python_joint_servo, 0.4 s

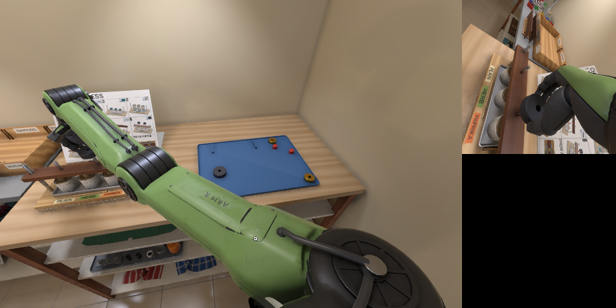R joints 79 -18 32 -72 -28, 759 52 1061, 15 -19 -97, 78 63 0, 49, tips 15 14 124, 24 78 126, 7 78 125, -10 43 55. Torso joints 668. Base. Head -38 41. Camera 117 -51 1431, 59 -46 -66, -61 -79 0
arm.servo_j([1.377, -0.308, 0.562, -1.263, -0.482])
arm.gripper.move(0.049)
arm.move_thumb(0.015, 0.014, 0.124)
arm.move_index(0.024, 0.078, 0.126)
arm.move_middle(0.007, 0.078, 0.125)
arm.move_ring(-0.010, 0.043, 0.055)
torso.move(0.668)
base.move(0.000, 0.000, 0.000)
head.move(-0.661, 0.721)

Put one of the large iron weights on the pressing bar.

arm.servo_j([1.353, -0.305, 0.589, -1.266, -0.474])
arm.gripper.move(0.034)
arm.move_thumb(0.018, 0.049, 0.115)
arm.move_index(0.022, 0.060, 0.122)
arm.move_middle(0.006, 0.060, 0.120)
head.move(-0.658, 0.722)
